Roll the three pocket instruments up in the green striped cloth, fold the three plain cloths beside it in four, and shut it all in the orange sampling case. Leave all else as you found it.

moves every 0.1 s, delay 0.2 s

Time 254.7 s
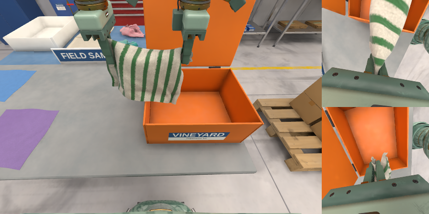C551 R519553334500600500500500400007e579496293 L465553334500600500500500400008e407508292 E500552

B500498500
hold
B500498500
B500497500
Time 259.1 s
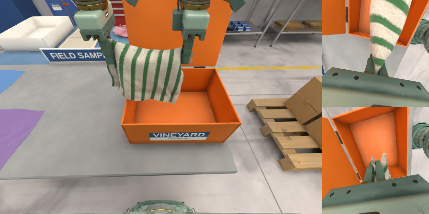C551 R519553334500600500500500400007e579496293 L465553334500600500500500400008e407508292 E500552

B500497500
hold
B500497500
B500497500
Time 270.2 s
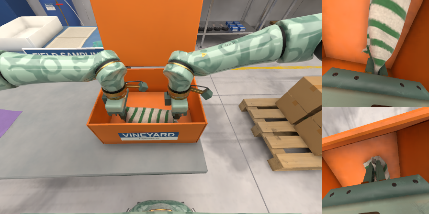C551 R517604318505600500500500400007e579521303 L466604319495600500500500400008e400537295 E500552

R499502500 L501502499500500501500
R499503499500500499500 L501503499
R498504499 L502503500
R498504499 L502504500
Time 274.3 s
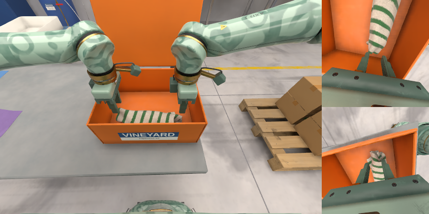C551 R520586319502600500500500400034e586510298 L462586319498600500500500400034e396527291 E500552

R504468501 L495468500e497483494
R504472501499500501500 L496473501500500499500e498486495
R504477500 L498477501e499487496
R502487500 L499486500e499492497
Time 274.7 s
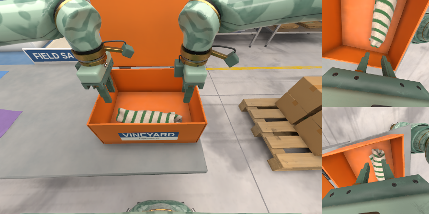C551 R522572320500600500500500400034e589504294 L460573319499600500500500400034e395520289 E500552

R500495500
R500499499
hold
hold
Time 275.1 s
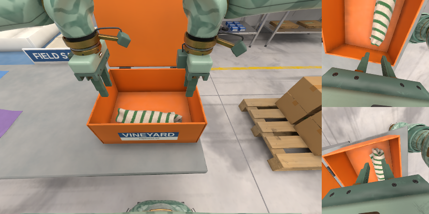C551 R522569320500600500500500400034e589502293 L460569320500600500500500400034e395518288 E500552

B500502500
B500506500
B499511500
B499516500
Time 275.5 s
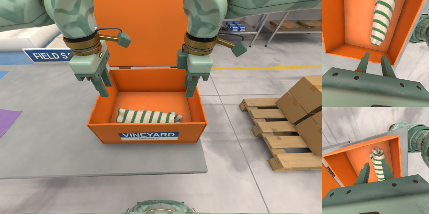C551 R522569319500600500500500400034e589502293 L460569320500600500500500400034e395518288 E500552

B499520500
B499524500
B498528500
B498532500
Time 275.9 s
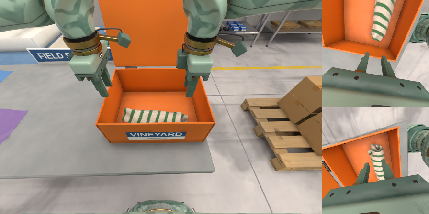C551 R522569319500600500500500400034e589502293 L460569320500600500500500400034e394518288 E500552

B498537500
B498541501
B498543501
B498546500
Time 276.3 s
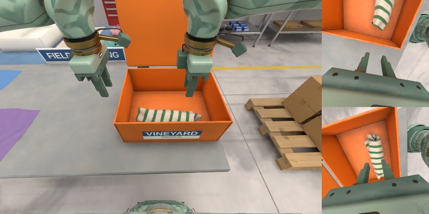C551 R522569319500600500500500400034e589502293 L460569320500600500500500400034e394518288 E500552

B498550500
B497552500
B497556500
B497558500
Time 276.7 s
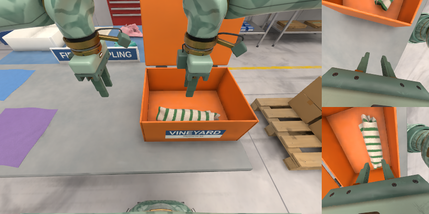C551 R522569319500600499500499400034e589502293 L460569320500600500500500400034e394518288 E500552

B497558501
B497560501
B497563500
B496562500
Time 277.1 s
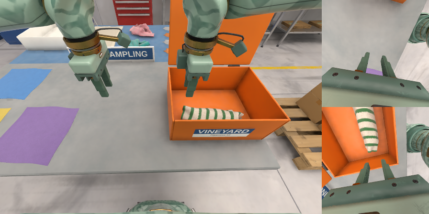C551 R522569319500600500500500400034e588502293 L460569320500600500500500400034e394518288 E500552

B496563500
B497564500
B497563500
B496563501
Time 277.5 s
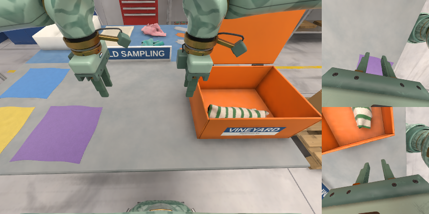C551 R522569320500600500500500400034e589502293 L460569320500600500500500400034e394518289 E500552

B496562501
B497561500
B497559500
B497558500
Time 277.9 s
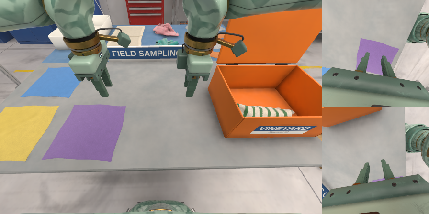C551 R523569320500600500500500400034e589502293 L460569320500600500500500400034e395518289 E500552

B497556501
B497555500
B497552500
B498549500
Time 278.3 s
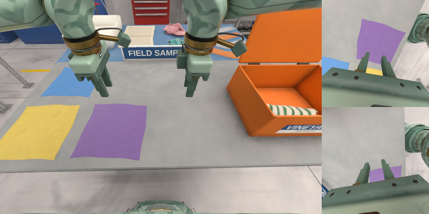C551 R522569320500600500500500400034e592502293 L460569320500600500500500400034e398518289 E500552

B498544501
R501500500 B498541500
B498538500
B498536500
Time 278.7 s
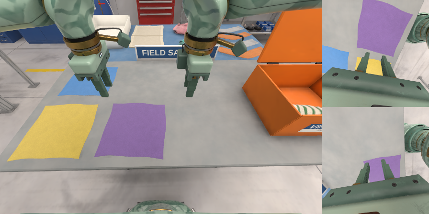C551 R522569320500600500500500400034e589502293 L460569320500600500500500400034e395518288 E500552

B498531501
B499526500
B499522500
B499518500
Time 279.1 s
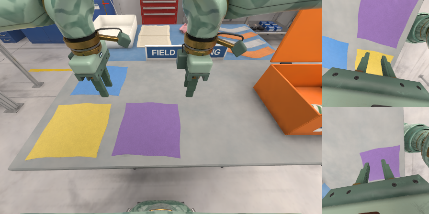C551 R522569320500600500500500400034e589502293 L460569320500600500500500400034e395518288 E500552

B499514500
B500509500
hold
hold
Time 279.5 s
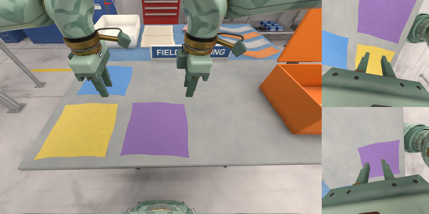C551 R522569320500600500500500400034e589502293 L460569320500600500500500400034e395518289 E500552

hold
hold
hold
hold
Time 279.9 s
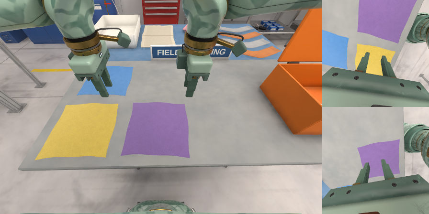C551 R522569320500600500500500400034e589502293 L460569320500600500500500400034e394518288 E500552

hold
R500503496500496500500 L501503496500505500500
R500506493500491500500 L502506493500509500500
R500509490500488500500 L502509491500512500500
